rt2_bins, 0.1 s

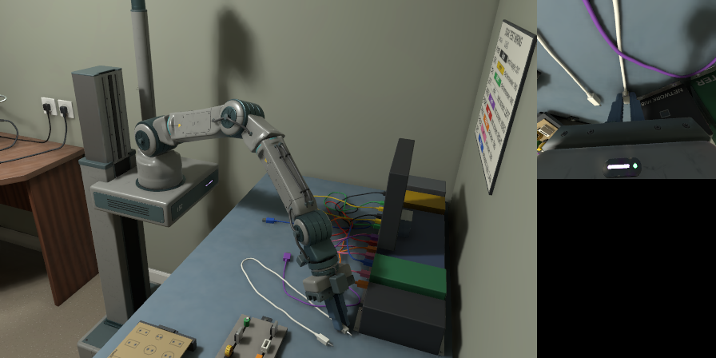R 755 -335 18, 43 -25 -87, 53 85 2, 11. Base. Camera 838 -1073 710, -31 85 -43, 93 36 3

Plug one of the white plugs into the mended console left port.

0 127 131 140 128 128 130 254 128 128 128
